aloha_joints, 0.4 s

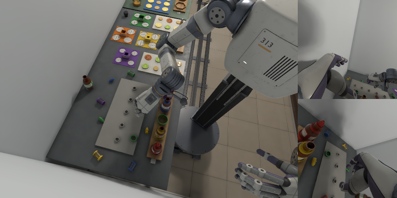R joints 1 34 -21 133 -2 -92 22, 435 -275 157, 5 -37 -93, 100 6 3, 28, tips 15 17 124, 15 77 125, 6 43 74, -10 40 66, -21 39 60. L joints 15 24 8 131 85 -75 24, 424 113 414, -9 -85 -52, -85 34 -41, 96, tips 15 11 123, 21 -104 125, 4 -104 125, -13 -105 122, -28 -103 103. Torso joints 852. Base. Camera 662 -72 860, -37 -27 -89, -67 74 5
[0.259, 0.425, 0.143, 2.293, 1.490, -1.304, 0.416, 1.00, 0.015, 0.011, 0.123, 0.021, -0.104, 0.125, 0.004, -0.104, 0.125, -0.013, -0.105, 0.122, -0.028, -0.103, 0.103, 0.015, 0.600, -0.362, 2.325, -0.032, -1.605, 0.379, 0.29, 0.015, 0.017, 0.124, 0.015, 0.077, 0.125, 0.006, 0.043, 0.074, -0.010, 0.040, 0.066, -0.021, 0.039, 0.060, 0.852, 0.000, 0.000, 0.000]

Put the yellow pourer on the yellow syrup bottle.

[0.258, 0.425, 0.143, 2.293, 1.490, -1.304, 0.416, 1.00, 0.015, 0.011, 0.123, 0.021, -0.103, 0.125, 0.004, -0.105, 0.125, -0.013, -0.105, 0.122, -0.028, -0.103, 0.103, 0.192, 0.678, -0.621, 2.287, -0.011, -1.657, 0.708, 0.29, 0.015, 0.016, 0.124, 0.015, 0.076, 0.125, 0.006, 0.043, 0.074, -0.010, 0.040, 0.066, -0.021, 0.039, 0.060, 0.852, 0.000, 0.000, 0.000]
